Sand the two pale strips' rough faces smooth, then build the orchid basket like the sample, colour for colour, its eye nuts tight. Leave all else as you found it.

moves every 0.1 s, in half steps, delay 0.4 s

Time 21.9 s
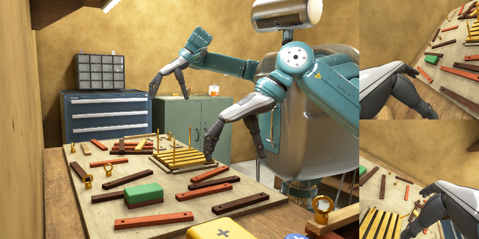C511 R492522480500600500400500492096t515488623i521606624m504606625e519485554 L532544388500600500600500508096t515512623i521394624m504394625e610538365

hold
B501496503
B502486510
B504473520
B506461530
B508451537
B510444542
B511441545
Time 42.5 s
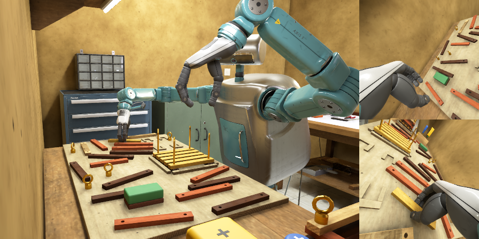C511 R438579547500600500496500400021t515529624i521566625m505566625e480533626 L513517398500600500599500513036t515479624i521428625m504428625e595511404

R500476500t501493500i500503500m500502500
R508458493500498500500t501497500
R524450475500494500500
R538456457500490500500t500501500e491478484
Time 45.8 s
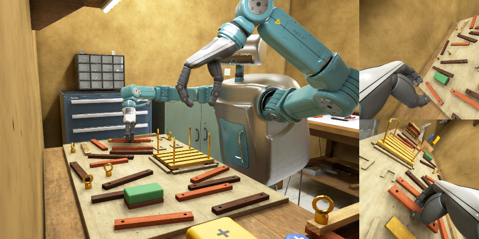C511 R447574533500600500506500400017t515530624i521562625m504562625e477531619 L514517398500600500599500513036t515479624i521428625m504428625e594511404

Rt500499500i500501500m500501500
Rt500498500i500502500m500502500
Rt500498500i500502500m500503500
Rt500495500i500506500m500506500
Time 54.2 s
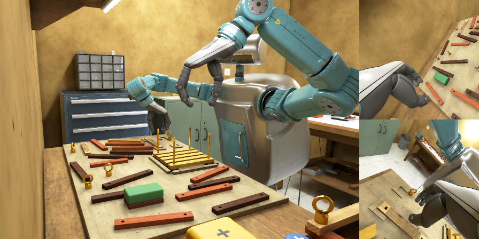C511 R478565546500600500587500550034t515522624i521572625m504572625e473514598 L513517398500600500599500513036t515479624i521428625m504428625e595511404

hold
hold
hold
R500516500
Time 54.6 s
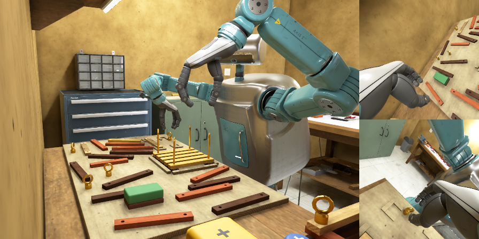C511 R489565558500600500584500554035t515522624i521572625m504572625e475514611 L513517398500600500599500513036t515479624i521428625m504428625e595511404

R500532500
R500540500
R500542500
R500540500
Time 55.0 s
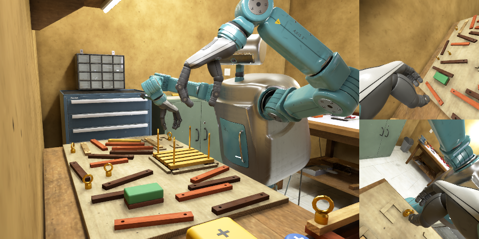C511 R489566559500600500584500554035t515522624i521572625m504572625e475515611 L513517398500600500599500513036t515479624i521428625m504428625e595511404

R500534500t500502500i500498500m500497500e497510495
R500522500t500508500i500492500m500492500
R500508500t500511500i500488500m500488500
R500502500t500511500i500488500m500489500
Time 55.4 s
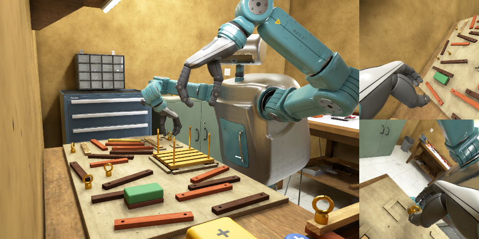C511 R489575559500600500584500554035t515522624i521572625m504572625e475519611 L513517398500600500599500513036t515479624i521428625m504428625e595511404

R500502500t500501500i499498500m500499500
Rt500505498i499497498m500499499
Rt501508497i499495497m500499498
Rt501509498i500494498m500496499
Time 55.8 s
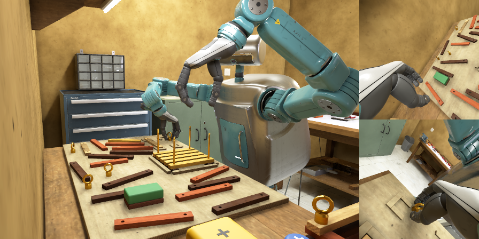C511 R489578559500600500584500554017t515531624i522562626m504562625e474521611 L513517398500600500599500513036t515479624i521428625m504428625e594511404

hold
R500496500
R496480499t500507498
R484462500i499494499
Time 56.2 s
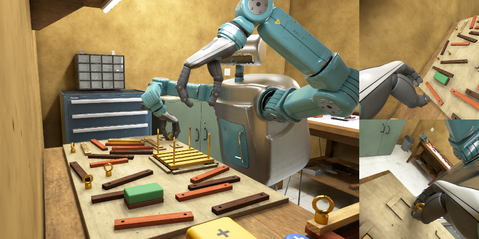C511 R489579559500600500584500554011t516534623i521559624m504560624e474521611 L513517398500600500599500513036t515479624i521428625m504428625e594511404

R451466501m501497499
R416478502e500476484
R393490503t501508498i500494498m500496499e500462473
R383496503t501510497i500493497m500496498e496468460
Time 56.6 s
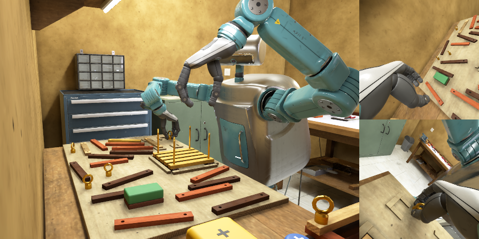C511 R489576559500600500584500554010t515535624i521559625m504560625e474520611 L513517398500600500599500513036t515479624i521428625m504428625e594511404

R380502504t501511496i500492497m500495498e492486451
R384508505t501512496e490496443
R405514504e492506445
R428522503e490518451
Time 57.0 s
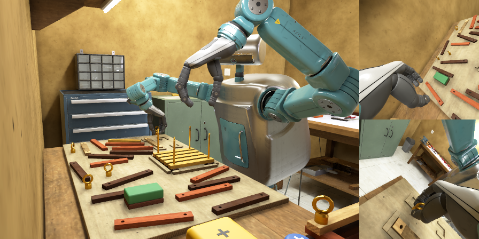C511 R470572559501600500584499554009t515535624i521559625m504559625e474515608 L513517398500600500599500513036t515479624i521428625m504428625e595511404

R459528501e494518470
R484530500t501509497i499494498m500497498
R496520499t500503499i500498499m500499499
R500508500t500499500i500501500m500501500
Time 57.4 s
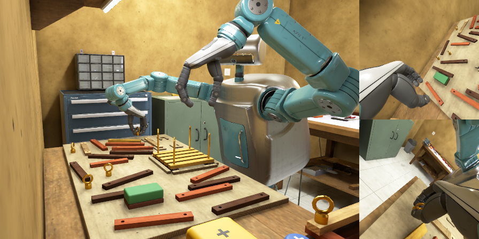C511 R449574560501600499584499554009t515535624i521558625m504559625e473514597 L513517398500600500599500513036t515479624i521428625m504428625e594511404

Rt500499500i500501500m500501500
Rt500498500i500502500m500502500
R500500500t500498500i500502500m500503500
Rt500494500i500506500m500507500
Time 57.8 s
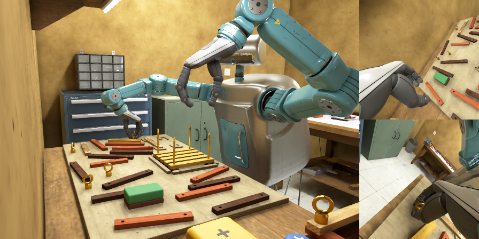C511 R445579560501600500584500554010t515534624i521559625m504560625e472517593 L513517398500600500599500513036t515479624i521428625m504428625e594511404

Rt500493500i500508500m500507500
hold
hold
R500474500t500496501i500503501m501503501
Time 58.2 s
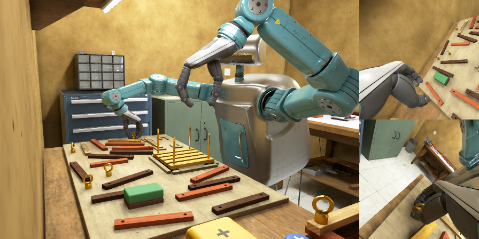C511 R445579560500600500584500554015t515532624i521561625m504563625e472517593 L513517398500600500599500513036t515479624i521428625m504428625e594511404

R498448500500502500500
R495446495500518500500m500502500e506468491
R490464490500538500500e503478484
R483480482500554500500e500498482
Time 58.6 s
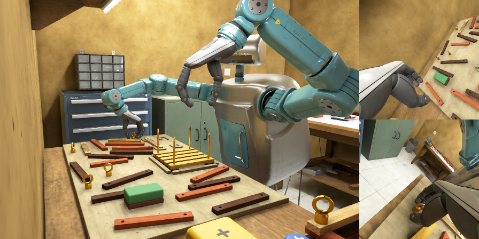C511 R445578560500600500584500554028t515525624i522569625m504569625e472517593 L513517398500600500599500513036t515479624i521428625m504428625e594511404

R480490479500562500500e498510483
R478496479500564500500
R478496479500564500500
R478498477500564500500
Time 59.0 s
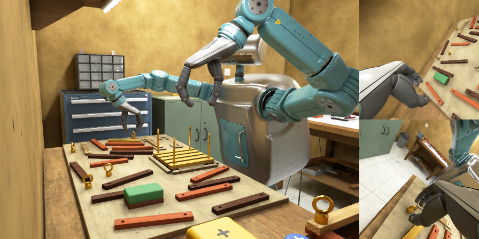C511 R443568558500600500593500537034t515522625i522571626m504571625e473512592 L513517398500600500599500513036t515479624i521428625m504428625e594511404

R478498477500564500500
R478498479500564500500
R476498478500564500500
R476498478500564500500
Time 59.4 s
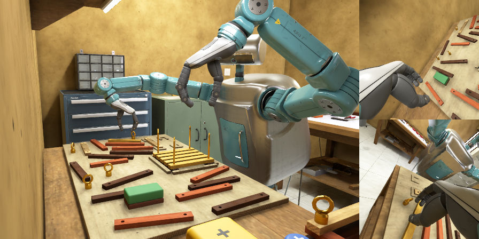C511 R439567553500600500600500491034t515522625i522571626m504571625e472515589 L513517398500600500599500513036t515479624i521428625m504428625e595511404

R478500479500564500500
R478500479498564502500
R478498479498564502500
R476498478500564500500
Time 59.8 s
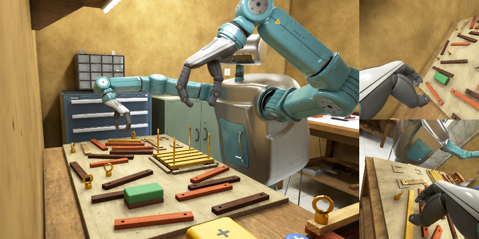C511 R434567549500600501585500447034t515522625i522571626m504571625e472517591 L513517398500600500599500513036t515479624i521428625m504428625e595511404

R476498478500564500500
R478500477500564500500
R478500479500564500500
R478500479498564502500
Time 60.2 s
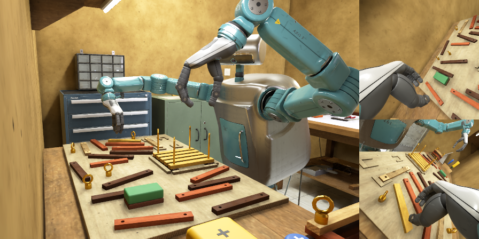C511 R429567544500600500551500414034t515522625i522571626m504571625e472517599 L513517398500600500599500513036t515479624i521428625m504428625e595511404

R478500477498564502500e510472519
R478498477500564500500e513462507
R477498476500564500500e507468495
R478500477500564500500e508470492
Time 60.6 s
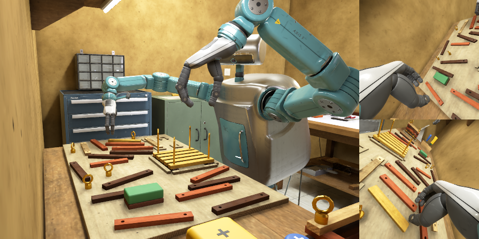C511 R424567539501600501506501400034t515522625i522571626m504571625e474515606 L513517398500600500599500513036t515479624i521428625m504428625e595511404

R478500479500566500500e506470483
R478500479498566500500e501476476
R477502476498564500500e497488469 Le496502499
R475500474500564500500e494498462 Le500498500
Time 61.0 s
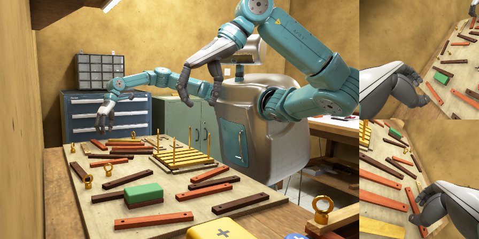C511 R420567534500600500460501408034t515522625i522571626m504571625e476508608 L513517398500600500599500513036t515479624i521428625m504428625e595511404

R473498472500560502500e490506451
R460504460500538502500e486522435
R446508449
R452514450
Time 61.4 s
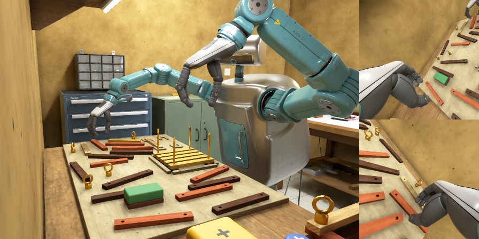C511 R415567530501600500423501436034t515522625i522571626m504571625e476504603 L513517398500600500599500513036t515479624i521428625m504428625e594511404

R465516464500500500500
R480510481
hold
hold
